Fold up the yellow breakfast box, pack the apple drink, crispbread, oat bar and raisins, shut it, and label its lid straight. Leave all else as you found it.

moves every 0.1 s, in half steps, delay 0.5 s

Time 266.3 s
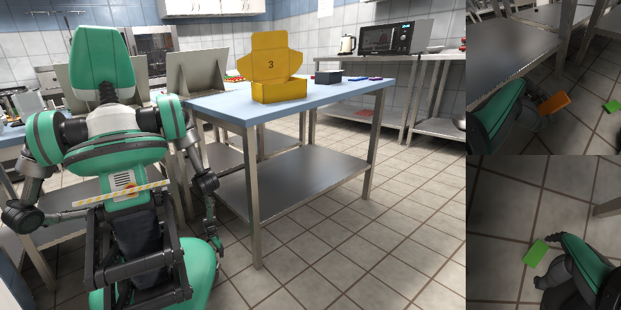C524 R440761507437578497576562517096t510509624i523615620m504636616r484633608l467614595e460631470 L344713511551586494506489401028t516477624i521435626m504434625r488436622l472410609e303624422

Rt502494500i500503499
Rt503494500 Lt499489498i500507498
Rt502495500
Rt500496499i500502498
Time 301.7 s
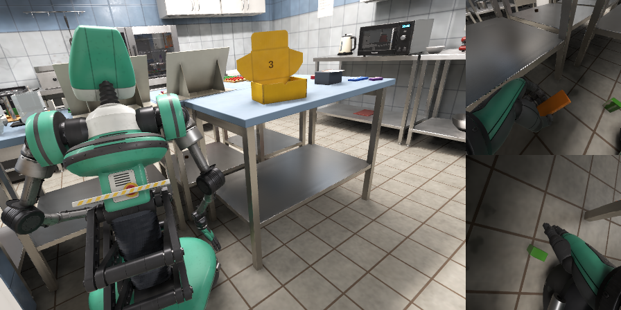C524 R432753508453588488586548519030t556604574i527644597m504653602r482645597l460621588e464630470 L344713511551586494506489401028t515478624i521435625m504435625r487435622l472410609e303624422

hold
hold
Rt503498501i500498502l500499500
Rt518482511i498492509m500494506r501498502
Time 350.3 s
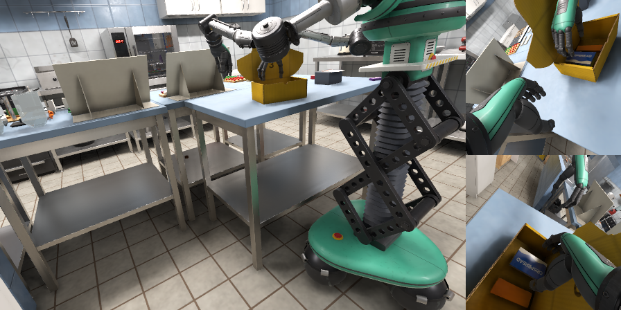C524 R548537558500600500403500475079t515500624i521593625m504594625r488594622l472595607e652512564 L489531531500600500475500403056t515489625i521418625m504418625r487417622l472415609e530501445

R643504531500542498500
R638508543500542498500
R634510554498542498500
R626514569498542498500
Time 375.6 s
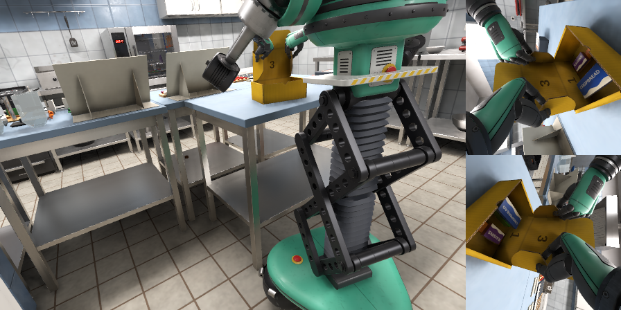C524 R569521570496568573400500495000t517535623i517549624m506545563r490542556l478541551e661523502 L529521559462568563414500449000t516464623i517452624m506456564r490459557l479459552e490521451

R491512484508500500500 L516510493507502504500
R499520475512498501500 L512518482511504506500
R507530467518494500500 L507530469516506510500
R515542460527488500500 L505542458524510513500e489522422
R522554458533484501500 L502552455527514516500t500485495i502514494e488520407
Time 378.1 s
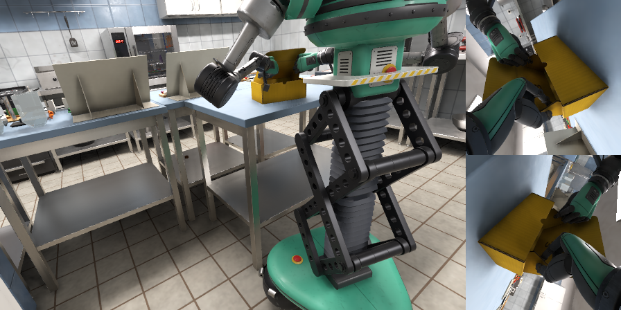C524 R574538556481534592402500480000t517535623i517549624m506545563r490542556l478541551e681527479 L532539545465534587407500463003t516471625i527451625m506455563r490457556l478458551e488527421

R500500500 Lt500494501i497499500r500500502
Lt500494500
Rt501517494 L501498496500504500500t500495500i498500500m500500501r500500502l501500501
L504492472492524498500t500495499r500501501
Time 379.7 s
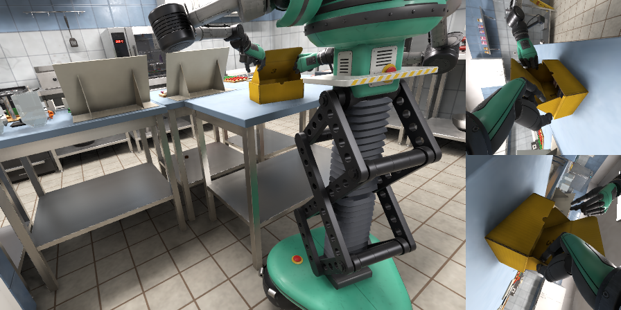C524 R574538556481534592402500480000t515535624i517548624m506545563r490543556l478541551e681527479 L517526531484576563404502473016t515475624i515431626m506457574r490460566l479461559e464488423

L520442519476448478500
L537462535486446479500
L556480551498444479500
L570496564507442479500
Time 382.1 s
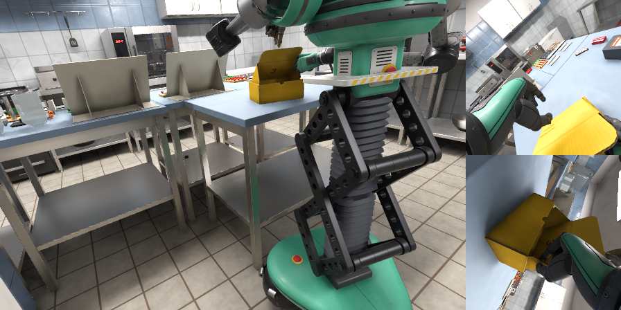C524 R574538556481534592402500480000t516535623i517549625m506545563r490543557l478541552e681527479 L551505562496596526516527405017t515475624i515431626m506457574r490460566l479461559e493496478

Rm500500501l500500501 Lt497531500i500465495m498482529r499496521l501501510
Rt503506498 Lt500548490i501451486m497446539r497468545l498489534
Rt503507498i501495499 Lt499546483i503458483m498425525r497425539l493451543
Lt499530484i503477489m500433503r498422517l490416513
Lt501513490i505489493r501449496l492431491
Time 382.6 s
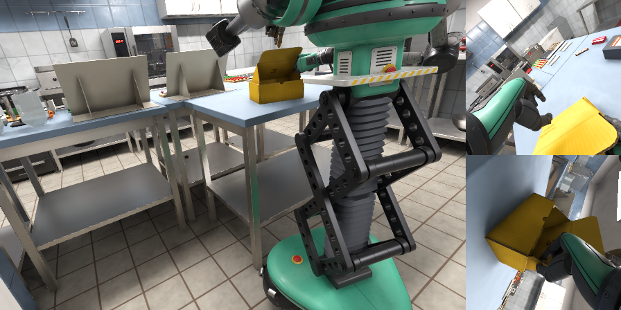C524 R574538556481534592402500480000t516535624i517549625m506545563r490543556l478541551e681527479 L551505562496596526516527405018t515476624i515430626m506457575r490460566l479461559e493496478

Ll498466482
Lt502502497r500489494l500491491
Rt501505499i500497499 Lt500496504i500505504m500504504r500499502l503503503
Rt500501500i500499500 Lt500490508i500510509m500510508
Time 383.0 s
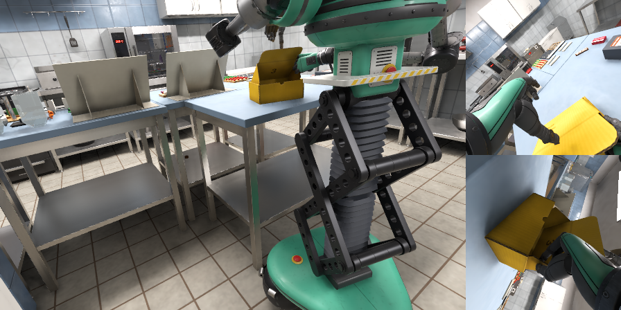C524 R574538556481534592402500480000t516535624i517549625m506545564r490543556l478541552e681527479 L551505562496596526516527405096t514528614i517377612m503393616r487409616l474432605e493496477

Rt500499500i500501500 Lt500494505i500502501m500501500l501502502
Rt500499500i500502500 Lt500502499i500501501m500501501r500502501l500501501
Rt501498499i500503500 Lt500499500i500504502m500504503r500504503l500502502
Ri500505500 Li500504504m500504504
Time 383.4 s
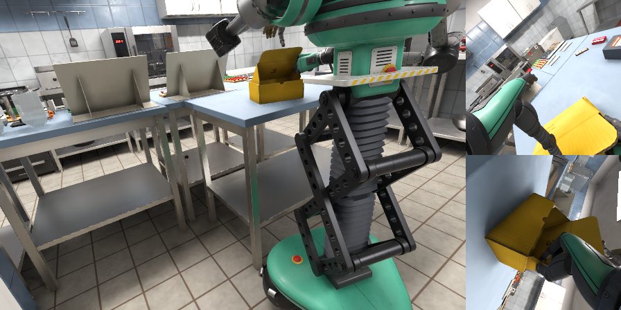C524 R574538556481534592402500480000t516535624i517549625m506545564r490543556l478541552e681527479 L551505562496596526516527405096t515536607i521371607m504370609r488373607l470378587e493496477

Rt500493500i498514501m500499503r500499502l500500502 Lt500497502i500504503m500504503
Rt499488501i497524500m500499506r500497503l501498503 Lt500498501
Rt499484501i498526499m500499507r500498506l500499503 Lt500499501
Rt500483500i499521499r500499504l501497503 Lt500498501i500502501m500501500
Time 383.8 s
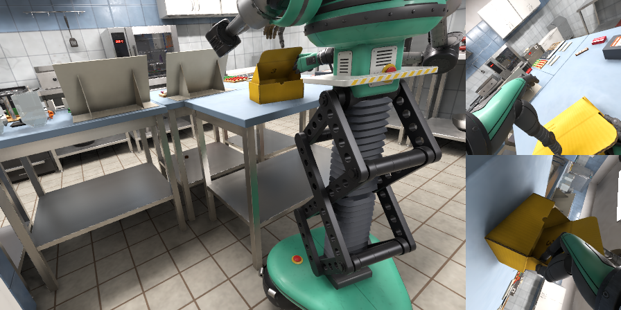C524 R574538556481534592402500480000t515533624i517548625m506545564r490543556l478541552e681527479 L551505562496596526516527405096t515531612i521376612m504375613r488377611l471382591e493496477

Rt500482500i500516500m500499503l501498503 Lt500501499i500499500l500499499
Rt500482500i500515500m500500503r500500502l501499503 Lt500499501i500499500l500500499
Rt500485500i500516500r500500502
Rt500484498i500515500r500500502 Li500501500
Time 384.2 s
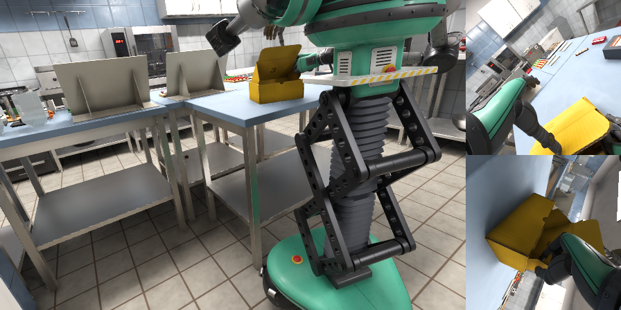C524 R574538556481534592402500480016t515524624i515565625m506544568r490540559l478540554e681527479 L551505562496596526516527405096t515527614i521381616m504380617r488380614l471384593e493496478

Ri500512499m500500501r500500502l500500501 Ll500499500
Rr500500502
Rt500499500l500501501 Ll501501501
Ll500501501
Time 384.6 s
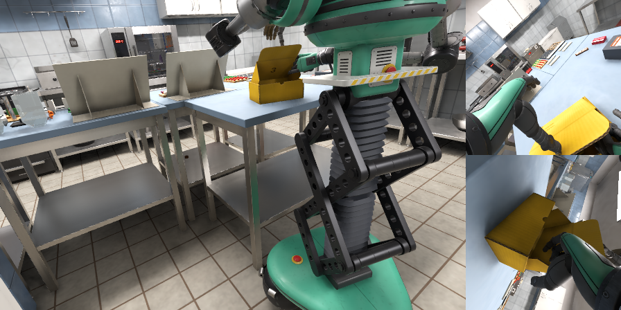C524 R574538556481534592402500480050t515501625i515589625m506543573r490540563l479538558e681527479 L551505562496596526516527405096t515526615i521380616m504381617r488380614l471384593e493496478

hold
hold
hold
hold
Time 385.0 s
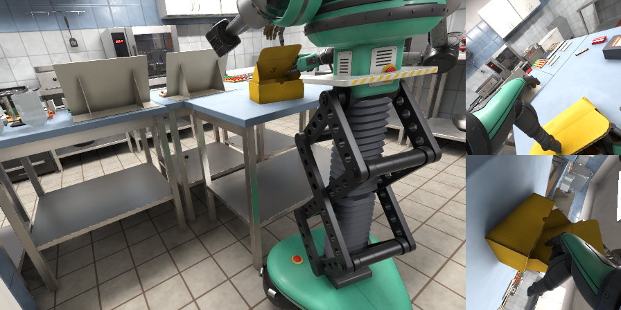C524 R574538556481534592402500480070t515488623i515603625m506543574r490540566l478539559e681527479 L551505562496596526516527405096t515525616i521382616m504381617r488380614l472384593e493496478

R504496491496494499500 L497502497t500500499
R512484462485478495500 L484508490
R530472445471470492500 L476512487
R553464465458480487500 L482510490t500501500
R570460499448498485500
R572458528444508484500 Lt500502500
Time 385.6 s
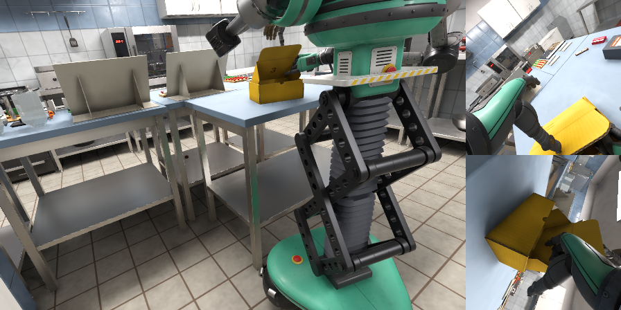C524 R574538556480535591402500479069t515489623i515603625m506543574r490540566l478539559e682526479 L551505562496596526516527405096t515525616i521382616m504381617r488380614l471384593e493496477

R563464549442510483500
R540476570441506487500 Lt499501499
R520486588442500491500
R502494601442496495500 Lt499501499
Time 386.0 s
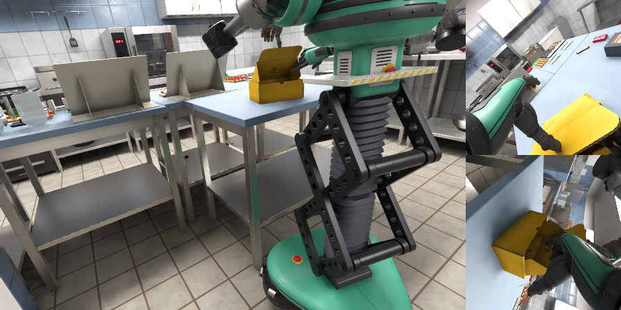C524 R583533549473558577406500467069t515489623i515603625m506543574r490540566l478539559e696504490 L547507560496596526516527405096t516525615i521382616m504381617r488380614l471384593e491497475

R496498603443494498500 L498504498502502500500
R491502596447496499500 L501514486t499501500
R492506590453498498500 L506526475502500500500
R483510586465498501500 L507532469502500500500t499500500
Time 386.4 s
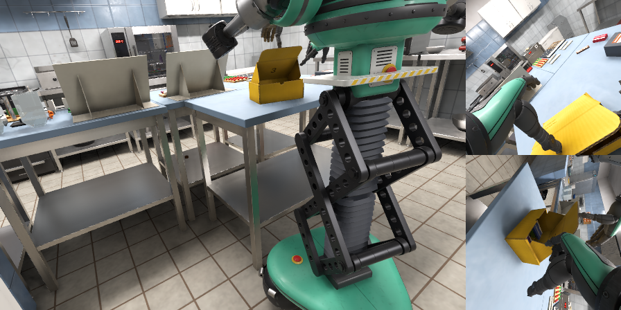C524 R593529561482585549404496471069t515489623i515603625m506543574r490540566l478539559e692499499 L547507560496596526516527405096t515525615i521382616m504381617r488380614l471384593e491497475

R469516585481500504500 L507536469504500501500
R450526579498504508500 L506540471504500499500
R430534567518508510500 L506546471504500499500
R415540543528508510500 L506548473504500501500
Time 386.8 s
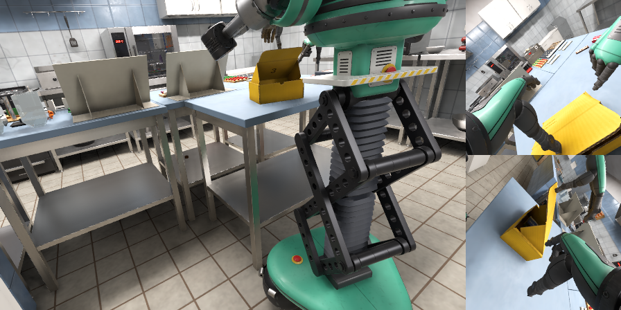C524 R591530579481597514405486471069t515489623i515603625m506543574r490540566l478539559e669500516 L548509558496596527515528405096t515526615i521382616m504381617r488380614l471384593e490499473

R405540514523506507500 L508548473504500501500
R402538491513504505500 L507550477504500501500e493516476
R401540474 L504552480504500501500
R414548461496502499500 L503562484504500501500t501501499
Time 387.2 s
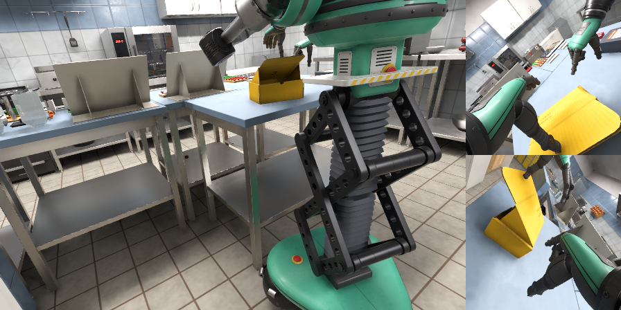C524 R581534594476597509406479472069t515489623i515603625m506543574r490540566l478539559e647495524 L549517552496595530515530406096t515525615i521382616m504381617r488380614l471384593e488504468

R438564445487498495500 L503586488506500499500
R468562448483498494500 L501592494508500500500
R488538469 L502572500510500502500t501501500e503524478
R498510489496500499500 L500544508510498502500t501501500e502512490
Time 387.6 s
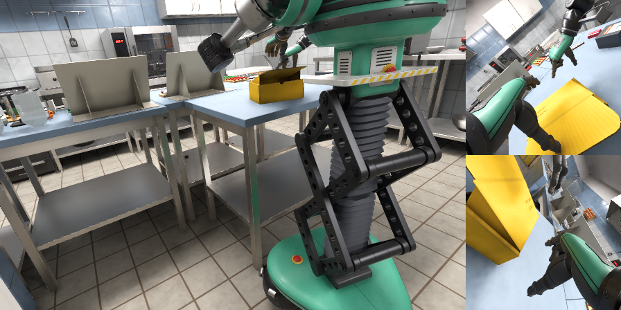C524 R561541594473594520407479471069t515489623i515603625m506543574r490540566l478539559e637498523 L550527547495595532515533407096t514525615i521382616m504381617r488380614l471384593e486507463

R502500500 L497532512508498502500
L499528504
L504524480t502499501
L509516457500500500500
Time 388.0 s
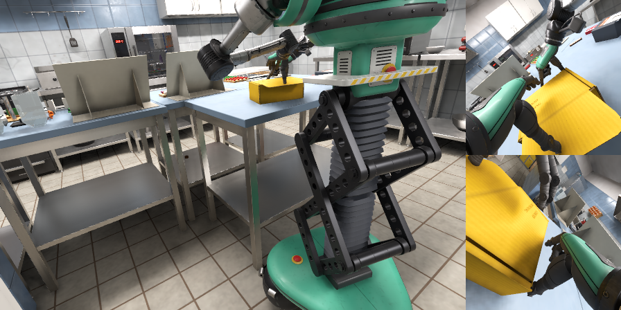C524 R553551584475596511406479472069t515489623i515603625m506543574r490540566l478539559e632502520 L551543546494593537514537408096t515526615i521382616m504381617r488380614l471384593e487513457

L512506447494500499500
L510494455488500497500
L508484473482500496500
L505480489482500498500
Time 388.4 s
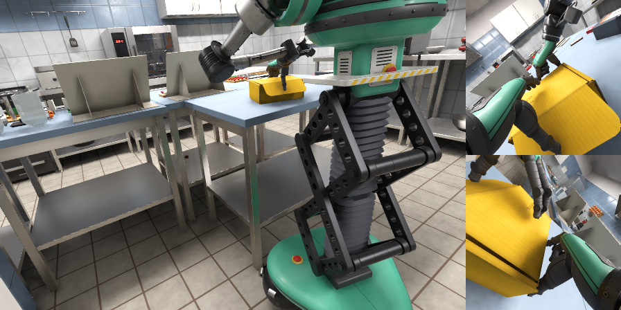C524 R553552585475596511406479472069t515489623i515603625m506543574r490540566l478539559e632502520 L551548545494592539514539409096t515526615i521382616m504381617r488380614l471384593e487515456

L503486497488500499500t499500500m500500501
hold
hold
hold
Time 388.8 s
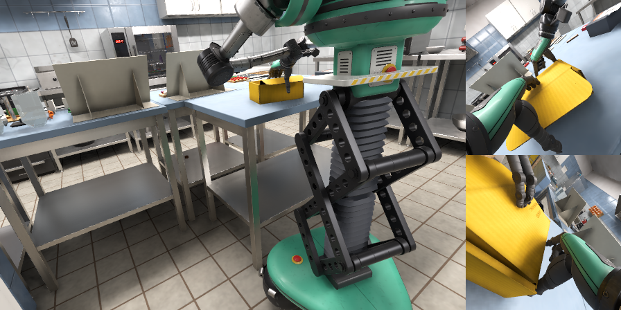C524 R553551584475596511406479472069t515489623i515603625m506543574r490540566l478539559e632502520 L553548536495595532515533407096t516526616i521381616m504381617r488380614l471384593e486516453

hold
hold
Lm500501500
hold
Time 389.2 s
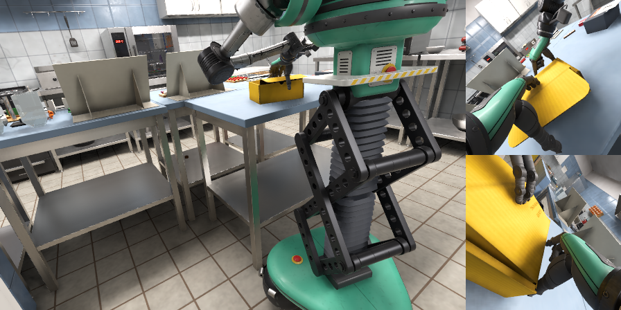C524 R553551585475596511406479472069t515489623i515603625m506543574r490540566l478539559e632502520 L553546536495596527515528405096t515526616i521381616m504380617r488380614l471384593e486515455

hold
R499498494496500499500 L496486509502502500500
R501498488494500499500 L496476520504502501500
R500500490494500499500 L495474523506502501500e495486511
L495482521508500500500e496490509
R498500498e503496503 L492488527508500500500
Rt503501501 L491492533506500501500
Rt504501501i502502500 L491492543t500499500
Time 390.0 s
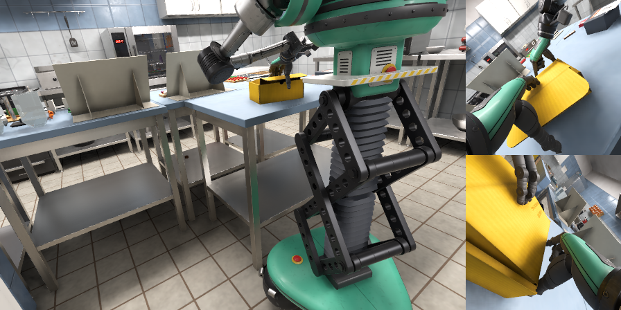C524 R553551583476597509406479473069t515489623i515603625m506543574r490540566l478539559e632503520 L553544538495596528514529405096t515526616i521381616m504381617r488380614l471384593e486514456

Rt505502501 L489494549502498500500
Rt506503501 L486492554502498500500
Ri503503499 L486490554504500501500t501500500
Rt506502501 L489488549510500502500
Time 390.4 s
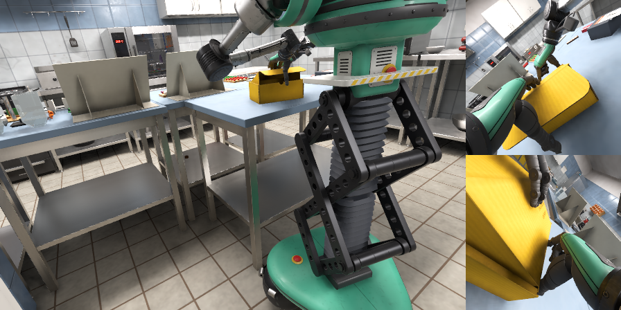C524 R553551583476597508406479473070t512488623i513602625m506543574r490540566l478539559e632502521 L552541542495594533514533407096t515526615i521381616m504381617r488380614l471384593e486512457

L489492541514500501500l501500500
L491490531522500501500
Ri502503500 L493490521526498502500e498504491
L496490509532498503500
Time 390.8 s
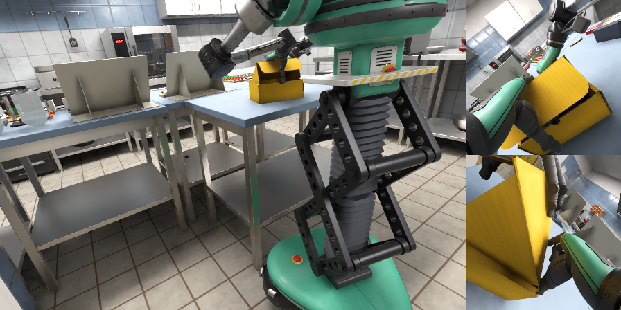C524 R553551583476597507406479473068t514490623i514602625m506543574r490540566l478539559e632502521 L549539552494593536514536408096t515525615i521381616m504381617r488380614l471383593e487511461

L498486502532498503500
Rt502501500i501500500 L499492496522500503500
hold
Rt501501500i501499500 L500500500
